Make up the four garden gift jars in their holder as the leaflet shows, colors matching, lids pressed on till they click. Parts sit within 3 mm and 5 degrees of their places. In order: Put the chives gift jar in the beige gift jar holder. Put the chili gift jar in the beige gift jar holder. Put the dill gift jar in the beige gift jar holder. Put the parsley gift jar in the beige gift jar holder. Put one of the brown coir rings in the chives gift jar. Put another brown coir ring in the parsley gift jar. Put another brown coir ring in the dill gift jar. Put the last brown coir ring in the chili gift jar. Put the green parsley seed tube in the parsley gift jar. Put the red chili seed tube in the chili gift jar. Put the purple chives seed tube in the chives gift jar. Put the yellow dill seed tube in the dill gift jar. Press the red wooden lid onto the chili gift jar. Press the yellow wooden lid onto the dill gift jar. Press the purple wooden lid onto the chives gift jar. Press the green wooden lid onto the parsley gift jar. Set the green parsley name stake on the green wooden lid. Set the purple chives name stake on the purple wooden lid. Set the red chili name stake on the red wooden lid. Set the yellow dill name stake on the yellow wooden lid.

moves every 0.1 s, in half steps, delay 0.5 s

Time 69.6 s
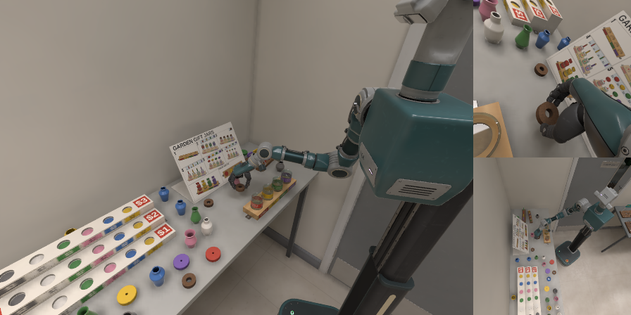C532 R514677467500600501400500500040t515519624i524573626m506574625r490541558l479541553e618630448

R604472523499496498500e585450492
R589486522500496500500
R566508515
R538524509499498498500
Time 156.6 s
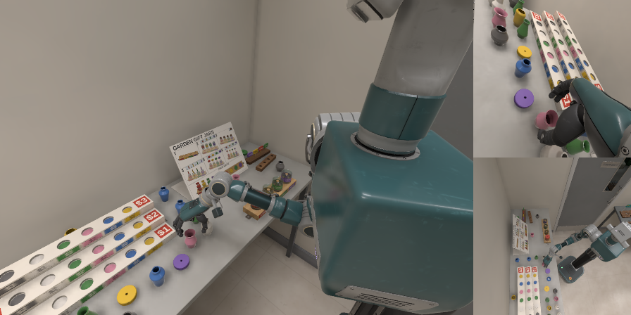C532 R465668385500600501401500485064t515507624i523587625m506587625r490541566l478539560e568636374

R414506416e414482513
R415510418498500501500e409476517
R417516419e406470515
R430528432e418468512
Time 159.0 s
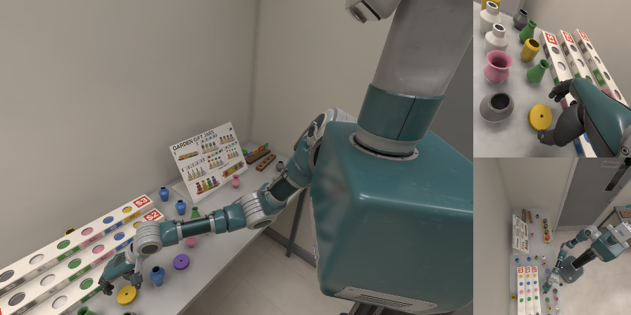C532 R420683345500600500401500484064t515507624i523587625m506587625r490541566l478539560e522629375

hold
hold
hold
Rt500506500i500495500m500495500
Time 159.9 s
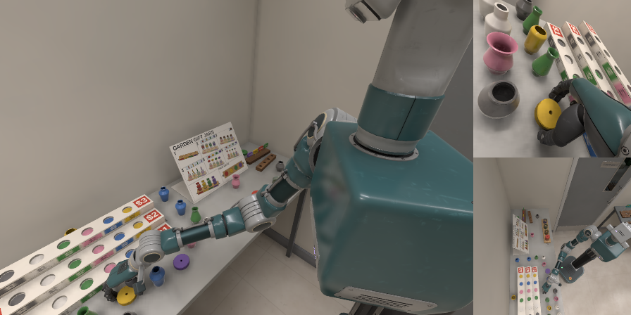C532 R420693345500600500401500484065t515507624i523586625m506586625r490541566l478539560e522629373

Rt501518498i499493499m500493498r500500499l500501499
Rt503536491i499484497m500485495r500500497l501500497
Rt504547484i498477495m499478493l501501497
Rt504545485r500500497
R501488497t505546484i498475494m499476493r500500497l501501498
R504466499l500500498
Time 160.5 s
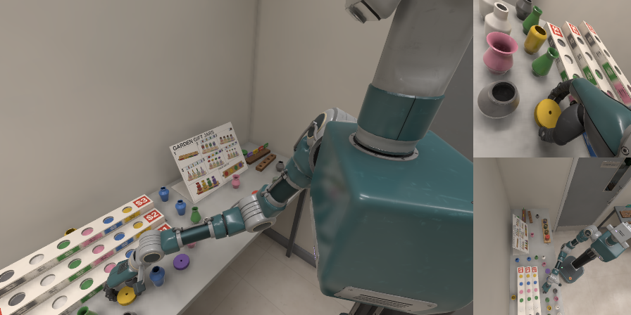C532 R420693345500600500401500484053t515512624i524580626m506580625r490541566l478539560e522629373

R508440504t505546483r500500497l500500498
R514416510
R528406521r500501497l500501498
R544408534
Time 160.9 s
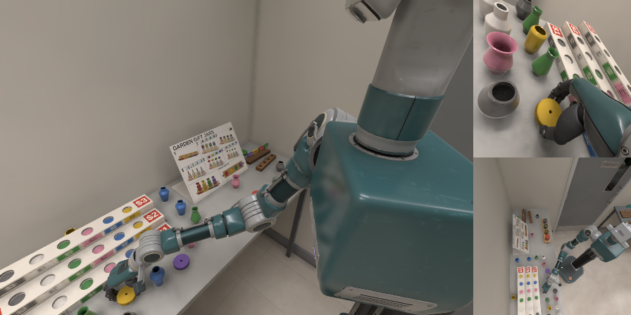C532 R420693345500600500401500484049t515515624i524579625m505579625r490541562l479540556e522629373

R561426552
R574452567500498500500r500501498l500501498
R585476576
R590488578
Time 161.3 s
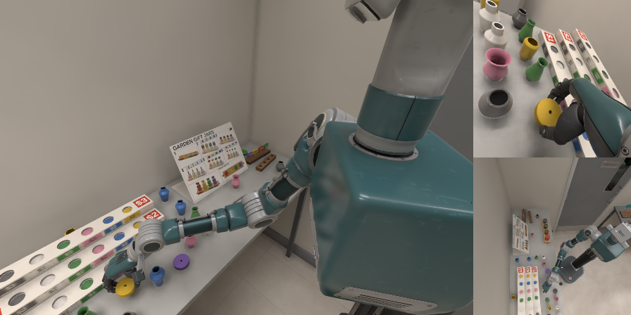C532 R422680347500600500401500484048t515515624i524579625m505578625r490541559l479540554e524629377

R588492579499498498500
R588494579
R588494579
R588494579502498499500
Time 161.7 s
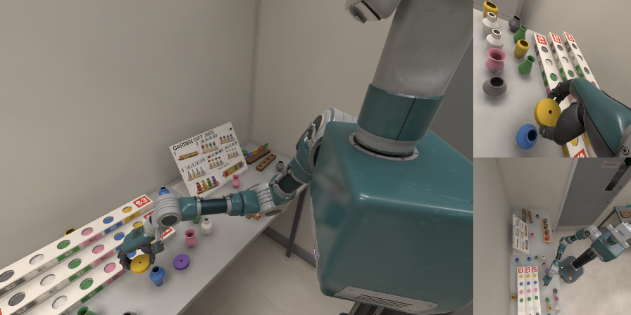C532 R434667358499600500401499483048t515515624i524579625m505578625r490542557l478541552e533629388

R588494579
R588494579499498498500
R588494579499498498500
R588494579
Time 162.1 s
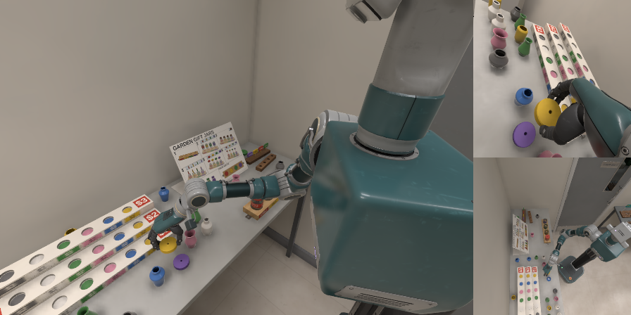C532 R452666374500600500402500483048t515515624i524579625m505578625r490542556l478542551e552624402

R582494572500498500500
R573494563
R556496549
R540496533
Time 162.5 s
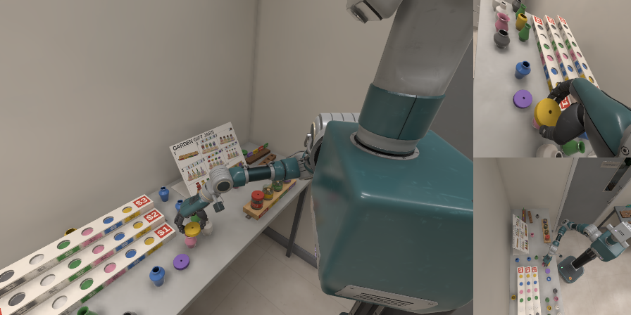C532 R470664391500600500402500481048t515515624i524579625m505578625r490542556l478542551e570612415

R523498520
hold
hold
hold
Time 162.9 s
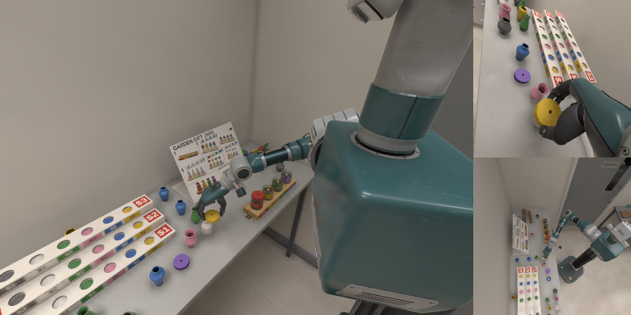C532 R485663405499600500402499480048t515515624i524579625m505578625r490542556l478542551e585593425

hold
Re507516489
Re519546469
R501498497e527568452
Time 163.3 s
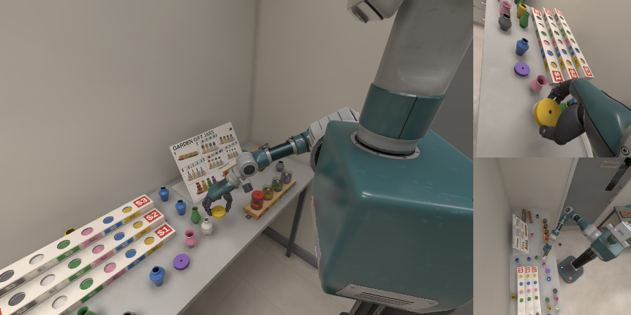C532 R489663409499600500402499480048t515515624i524579625m505578625r490542556l478542551e588585427

R501498497502498499500e522574445
Ri497475494m500477493r499501500e517574440
Re511574436
Re506572433
Re499570431
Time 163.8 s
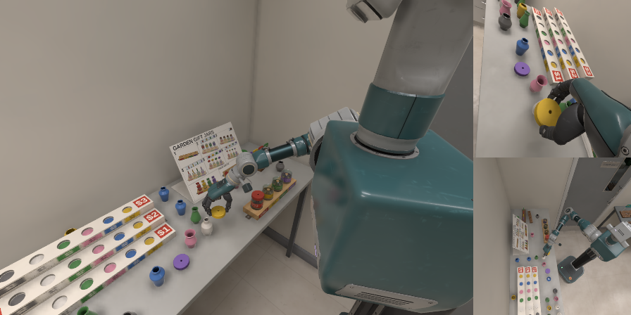C532 R489663409500600500402500480048t515515624i524579625m505578625r490542556l478542551e590589425

Re492568429
R499498498e484566425
Re481554435
hold
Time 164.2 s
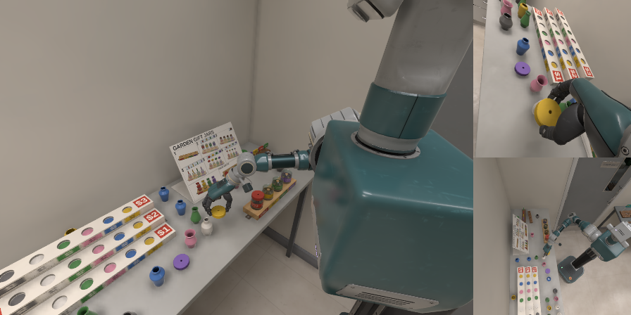C532 R489663409500600500402500479048t515515624i524579625m506578625r490543556l478542551e594605413

R502500499
hold
hold
hold
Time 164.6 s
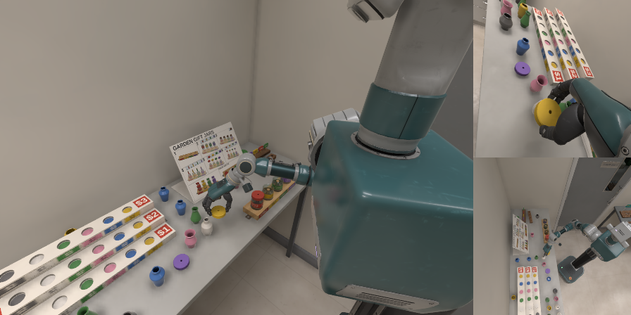C532 R489663409500600500402500479048t515515624i524579625m506578625r490543556l478542551e592619398

R516498512
R535498531
R559498553
R571498563e547472504
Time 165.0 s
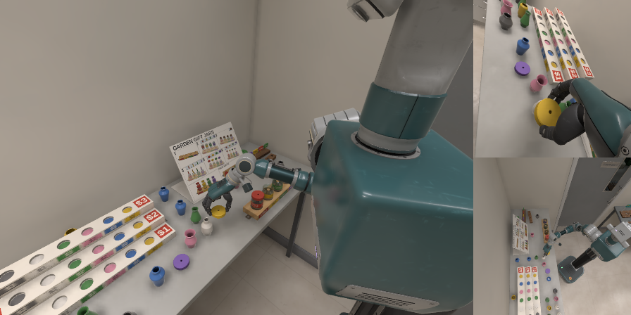C532 R489663409500600500402500479048t515515624i524579625m506578625r490543556l478542551e590622394

R579498571500498500500e547470502
R582498572e542470501
R581496575500498500500
R580496573
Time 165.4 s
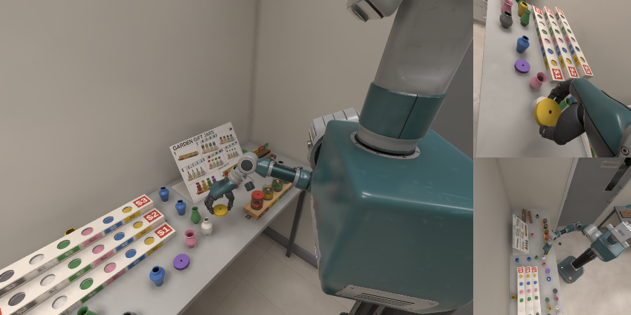C532 R492663412500600500402500479048t515515624i524579625m506578625r490543556l478542551e593620394

R580498573
R583498574502498499500
R581498575
R581498575499498498500
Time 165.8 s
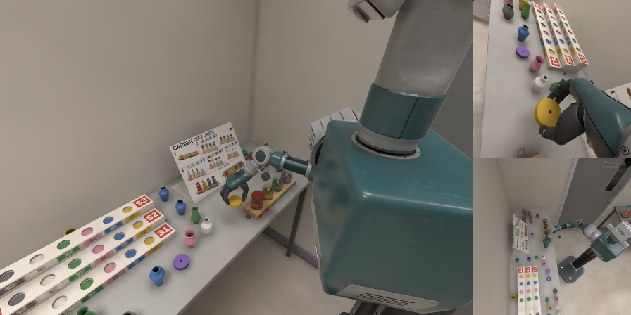C532 R508662426500600500402500479048t515515624i524579625m506578625r490543556l478542551e602614395

R580498573499498498500
R574502569
R557514553
R538530534
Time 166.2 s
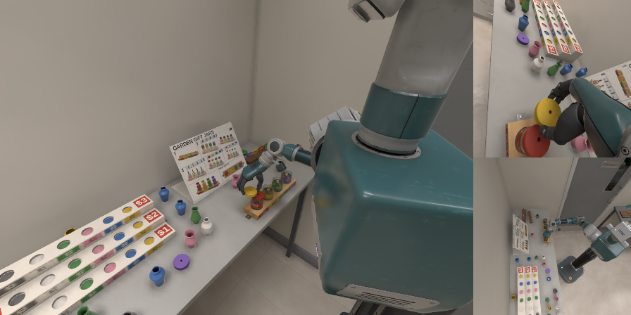C532 R524662441499600500402499478048t515515624i524579625m506578625r490543556l478542551e608609395

R518534517
R506530504
R499518498
hold
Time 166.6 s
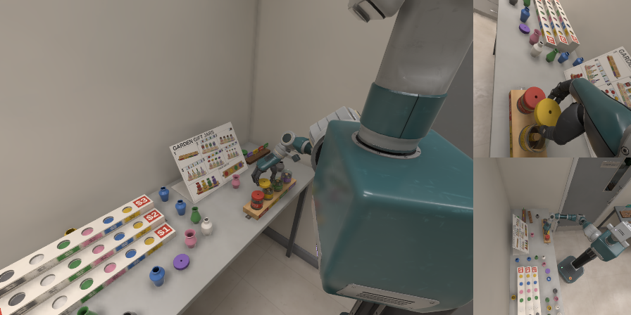C532 R540661456499600500403499477048t515515624i524579625m506578625r490543556l478542551e609605398

hold
hold
hold
R497498499
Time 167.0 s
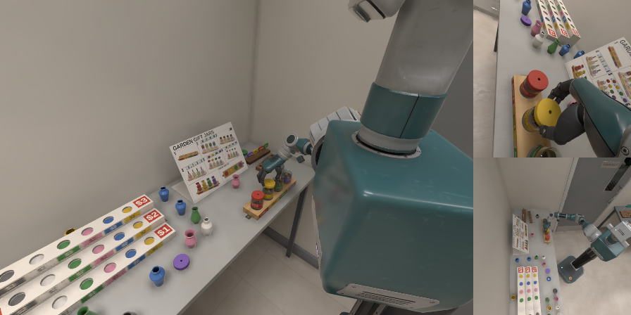C532 R546668461500600500403500476048t515515624i524579625m506578625r490543556l478542551e607606400

R496498499
hold
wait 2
R499504498
R500510500503500501500
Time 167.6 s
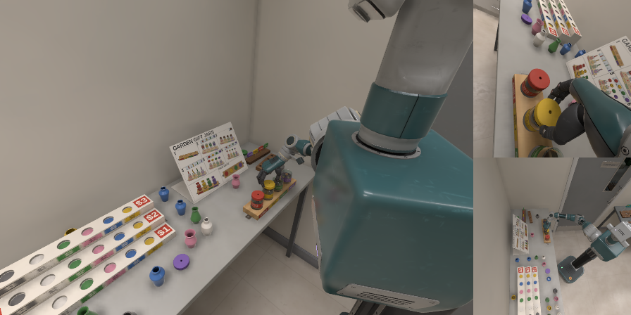C532 R546669461500600500403500477048t515515624i524579625m506578625r490543556l478542551e607606400

R500514500
R499512498
R499512498
R499516498
R499518498
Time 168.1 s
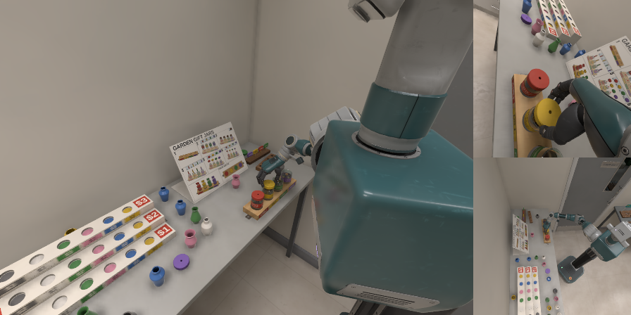C532 R546669461500600500403500476048t515515624i524579625m506578625r490543556l478542551e607606400

R499518496
R499512498
R499502498
R499492498
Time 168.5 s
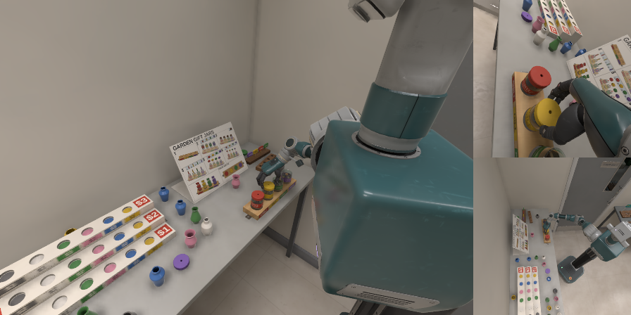C532 R546672462499600501403500476048t515515624i524579625m506578625r490543556l478542551e606607400

R499486496
R499486496
hold
hold
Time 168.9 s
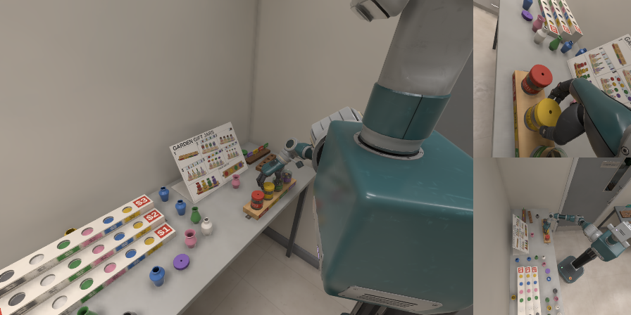C532 R546673462499600501403499476048t515515624i524579625m506578625r490543556l478542551e605608400

Rt506547482i496475494m501478493
hold
R497500499
R497502499
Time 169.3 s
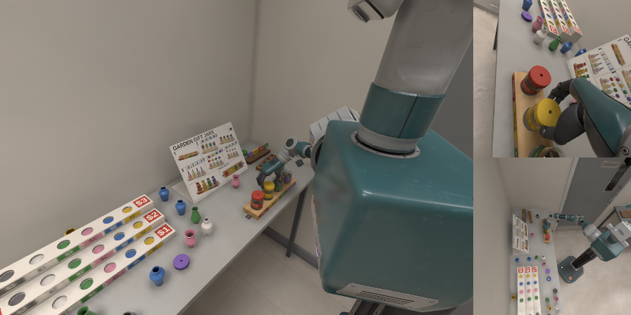C532 R546671462499600501403500476048t515515624i524579625m506578625r490543556l478542551e606607400

R499506496
R499508496
hold
R499502498
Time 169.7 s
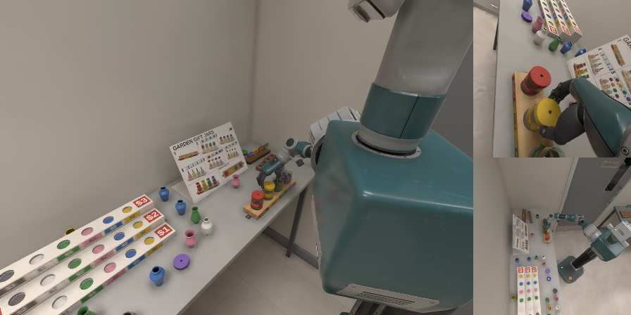C532 R546671462499600501403500476048t516515624i522579625m507578625r490543556l478542551e606607399

R499500498
hold
hold
Rt501525494i499487498m500489497
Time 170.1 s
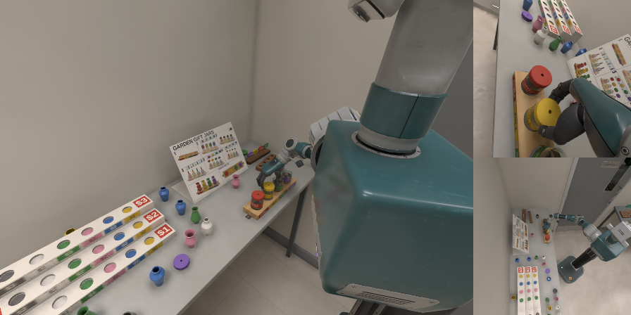C532 R546672462499600501403500477048t516515624i522579625m507578625r490543556l478542551e606608399

Rt499500500i500499500m500499500
Rt500499500i500501500m500501500
Rt500499500i499502500m500501500
Rt500499500i499502500m500502500
Rt500499500i500502500m500503500
Rt500492499i501508500m500509500r500499502l501498502
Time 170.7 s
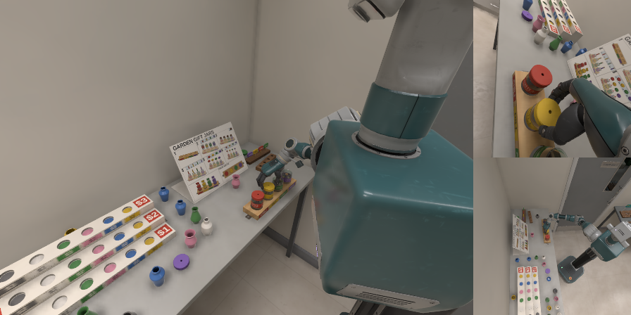C532 R546672462499600501403500476049t516514624i523579625m507578625r490543556l478542551e606608399

Rt500493500i501508500r500498506l501497503
Rt499496500i501505500m500504500r500499505l500499504
Rt499501500i501500500m500499500r500499503l500499503
R499488496i501497500r500500502
R499470496r500500502l501500502
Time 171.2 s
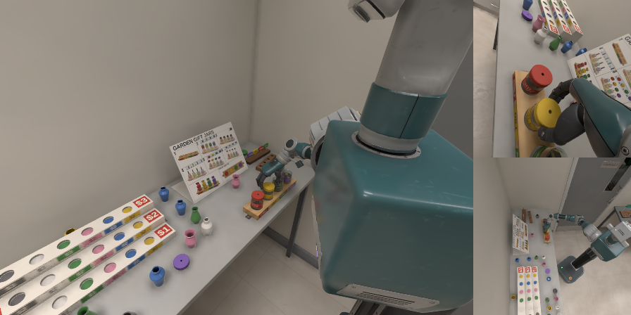C532 R546673462499600501403500477056t516511624i522583625m507582625r490543556l478542551e606608399

R493456492r500500502l501500502
R484452484r500500502
R466464465r500500502l500500502
R442482443500498500500
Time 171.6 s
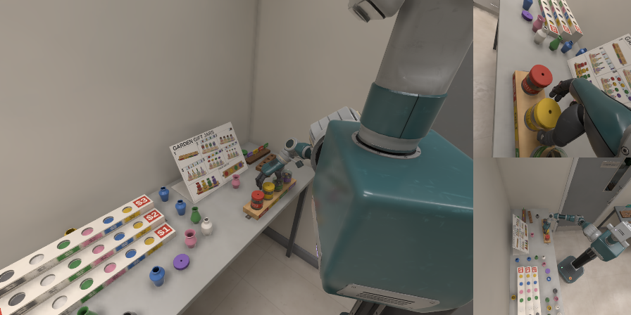C532 R546672462499600501403500477067t515506624i523589625m507587625r490541562l478539555e606608399

R424498426l500500502
R415502418498496501500r500499501
R414504416
R412506417
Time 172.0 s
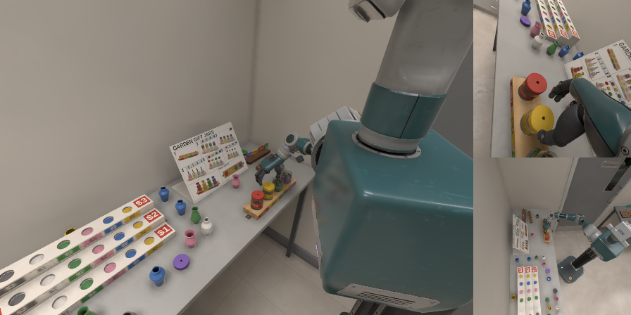C532 R544664460499600501403500476065t515507624i524586625m507587625r490541564l479539558e608606399

R414508416500498500500
R415508418
R415510418500496500500
R415510418
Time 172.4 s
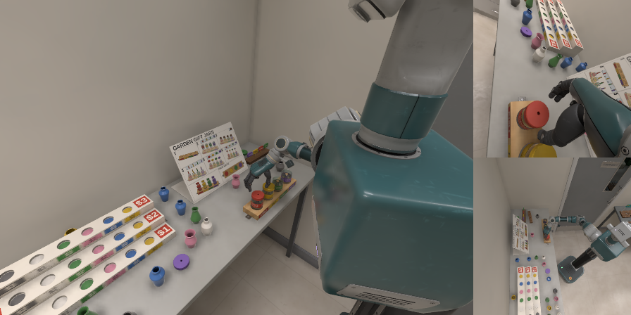C532 R529664445500600501403500475065t515507624i524586625m507587625r490541566l478539560e608608396

R415510418
R414510416499498503500
R414510416
R417512417500496500500
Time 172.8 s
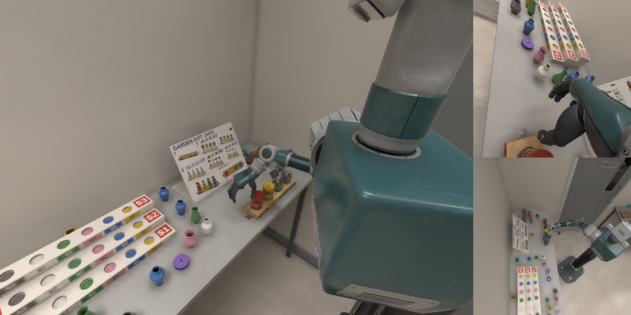C532 R512665429500600501404500474065t515507624i524586625m507587625r490540566l478539560e604613395

R417510417
R417510417e429540474
R416510415499498503500e424540467
R416512415e422536466
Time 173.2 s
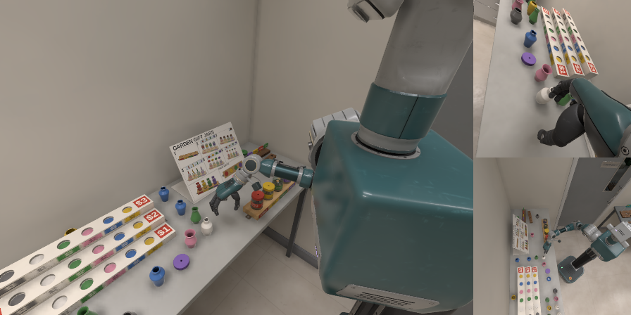C532 R494668413500600500404500472065t515507624i524586625m507587625r490540566l478539560e595619395

R417514419501496502500e422532466
R420514421
R432524431500498500500
R453538450
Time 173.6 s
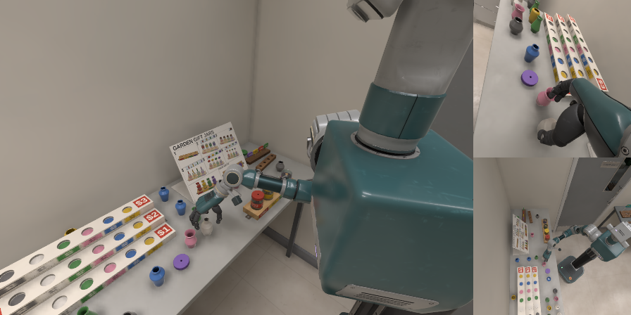C532 R477670397500600500405501470065t515507624i524586625m507587625r490540566l478539560e581627392

R474544472
R492538488
R499526496
hold
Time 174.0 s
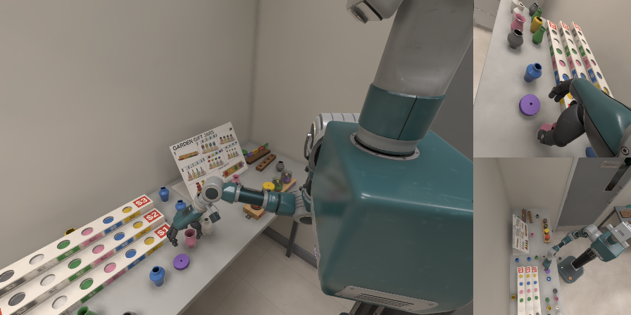C532 R461674381500600500405500468065t515507624i524586625m507587625r490540566l478539560e565634385

R501502497
hold
hold
hold
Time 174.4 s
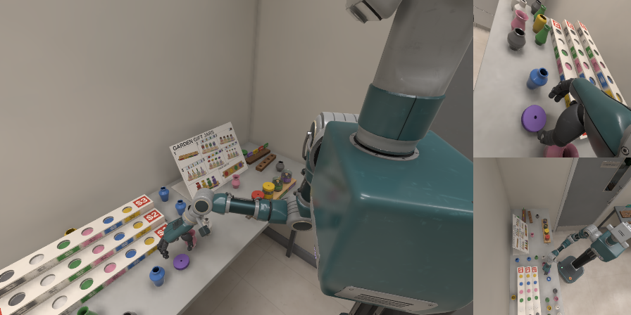C532 R455682376500600500405500468065t515507624i524586625m507587625r490540566l478539560e559636380

hold
R504500499
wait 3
R508522493
R515544487
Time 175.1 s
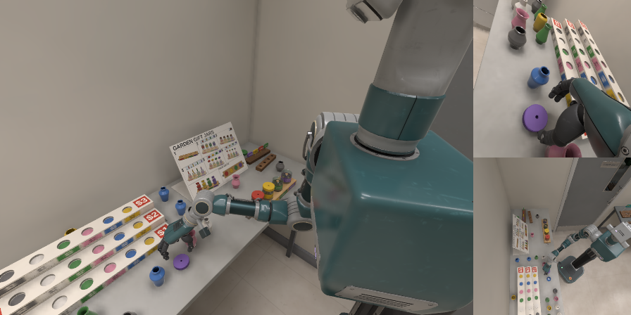C532 R455683376500600500405500468065t515507624i524586625m507587625r490540566l478539560e559636380

R513552488
R506540494
R501524497
hold
hold
